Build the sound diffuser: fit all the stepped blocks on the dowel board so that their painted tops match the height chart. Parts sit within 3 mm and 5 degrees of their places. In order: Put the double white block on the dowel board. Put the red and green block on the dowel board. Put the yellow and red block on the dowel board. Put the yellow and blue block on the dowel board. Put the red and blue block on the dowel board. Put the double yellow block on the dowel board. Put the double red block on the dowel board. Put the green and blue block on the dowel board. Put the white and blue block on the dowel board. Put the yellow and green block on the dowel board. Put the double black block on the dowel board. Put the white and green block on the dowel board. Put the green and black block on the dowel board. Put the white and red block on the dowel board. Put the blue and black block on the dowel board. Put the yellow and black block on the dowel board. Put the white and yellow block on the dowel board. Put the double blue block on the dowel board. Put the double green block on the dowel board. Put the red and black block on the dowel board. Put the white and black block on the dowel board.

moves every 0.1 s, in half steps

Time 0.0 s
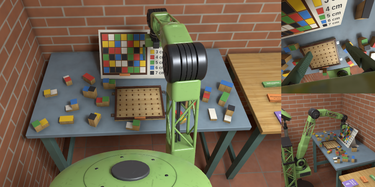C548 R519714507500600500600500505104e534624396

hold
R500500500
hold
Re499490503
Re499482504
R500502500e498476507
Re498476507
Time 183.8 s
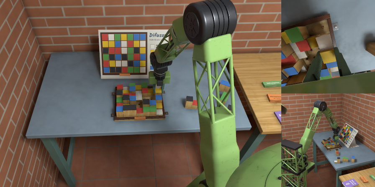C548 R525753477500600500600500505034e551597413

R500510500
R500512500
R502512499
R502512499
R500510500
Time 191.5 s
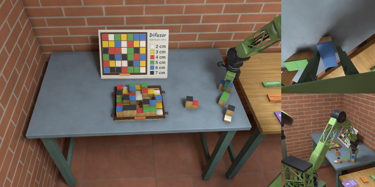C548 R628760497500600500546500589050e652605431

R500500500500500500460
R500500500500500500460
R500500500500500500462
hold
hold
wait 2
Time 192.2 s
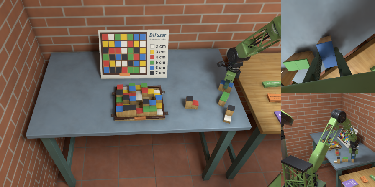C548 R628760497500600500546500589034e652605431

R500476500
R498448501
R489420498
R470412500500496500500
R432434498500490500500
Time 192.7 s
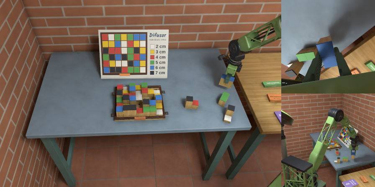C548 R625746497500600500545500589034e653599421

R395468496500486500500
R373490495497482499500
R371490494500482500500
R372492495501482502500
R371492494501482502500
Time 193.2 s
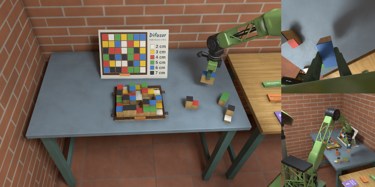C548 R594740496501600500531500595034e638602420

R372492495501482502500
R372494495500482500500
R373492495500482500500
R373494493499482503500
R373492493499482503500
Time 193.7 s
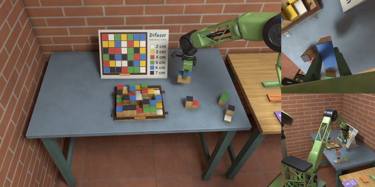C548 R559738495501600500514500599034e619609421

R372494495501482502500
R373496495501482502500
R380500495501484502500
R395508496500486500500
R414516496500488500500
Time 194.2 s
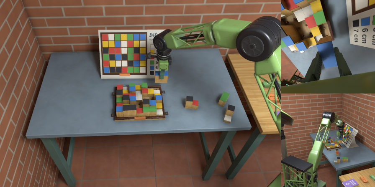C548 R527738493501600500499500600034e600621422

R449528499501492502500
R479532501
R496520501
hold
hold
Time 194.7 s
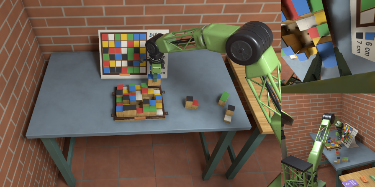C548 R520743493500600500495500600034e595626424

hold
hold
R502504499
R502510499
R500512500
R500510500
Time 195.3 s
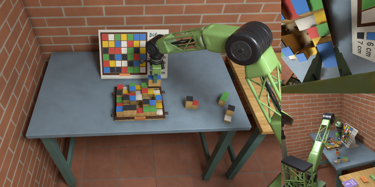C548 R520745493500600500495500600034e595626424

R500510500
R500510500
R500512500
R500510500
R499510503
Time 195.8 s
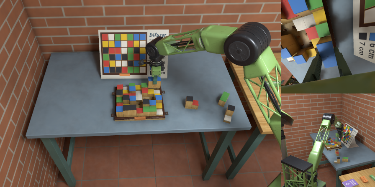C548 R520748493500600500495500600034e594627425

R499510503
R501510502
R500510500
R500510500
R500512500
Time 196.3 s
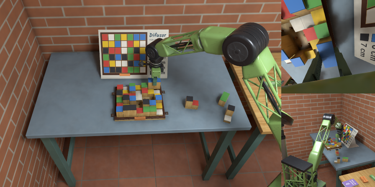C548 R520751494500600500495500600034e593628426

R500512500
R500512500
R499510498
R499510496
R499510496
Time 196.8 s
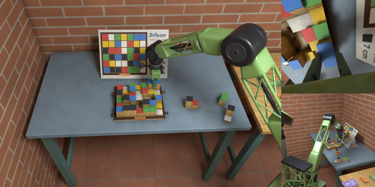C548 R520753494500600500495500600034e592629427

R499512498
R500510500
R501510502
R501516502
R500500500500500500500
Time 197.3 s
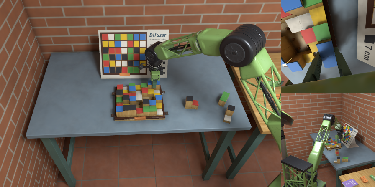C548 R519755493500600500495500600035e591630427

hold
hold
hold
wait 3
R503496501499500503500
R503492501499498504500
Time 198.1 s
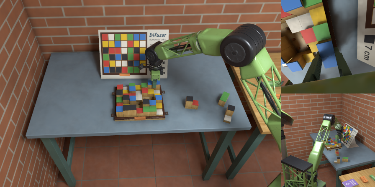C548 R520755493499600500496500600034e592630427

R501492502499498504500
R496498499
R496506499
R497508499
R500510500
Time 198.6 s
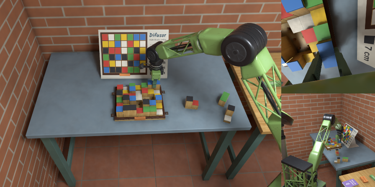C548 R519755493497600499495500600034e592630427

R501510502
R501510502
R503510501
R502508499
hold
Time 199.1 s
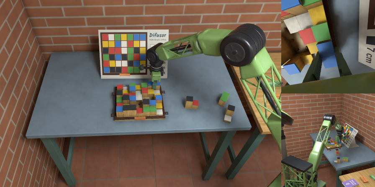C548 R519757493497600499495500600034e592630428

R500502500
hold
hold
R500500500500500500500
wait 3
R500500500500500500510
R500500500500500500508
